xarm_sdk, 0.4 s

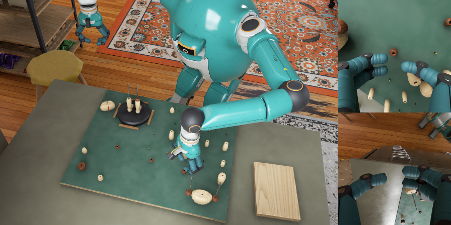R 422 -269 192, 0 0 -100, -64 76 0, 24, tips 0 -21 130, 12 20 130, -12 20 131. L 526 322 64, 0 -1 -100, -18 -98 1, 20, tips 0 19 129, 12 -18 131, -12 -18 131. Base. Camera 1025 646 990, -51 -42 -75, -68 73 5
right.set_servo_cartesian([421.8, -268.6, 192.1, 179.9, -0.2, -139.9])
right.set_gripper_position(161)
right.move_thumb(0.0, -21.0, 129.7)
right.move_index(11.5, 19.9, 130.4)
right.move_middle(-11.5, 19.9, 131.2)
left.set_servo_cartesian([526.2, 322.4, 64.3, 179.5, -0.1, -10.2])
left.set_gripper_position(136)
left.move_thumb(0.0, 19.1, 128.9)
left.move_index(11.5, -18.1, 130.7)
left.move_middle(-11.5, -18.3, 131.0)
base.move(0.0, 0.0, 0.0)

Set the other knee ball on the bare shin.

right.set_servo_cartesian([421.7, -268.4, 192.4, 179.9, -0.2, -139.9])
right.set_gripper_position(162)
right.move_thumb(0.0, -21.6, 129.7)
right.move_index(11.5, 20.0, 130.3)
right.move_middle(-11.5, 20.0, 131.1)
left.set_servo_cartesian([526.2, 322.9, 60.5, 180.0, 0.0, -9.7])
left.set_gripper_position(137)
left.move_thumb(0.0, 19.0, 128.9)
left.move_index(11.5, -18.3, 130.6)
left.move_middle(-11.5, -18.4, 130.9)
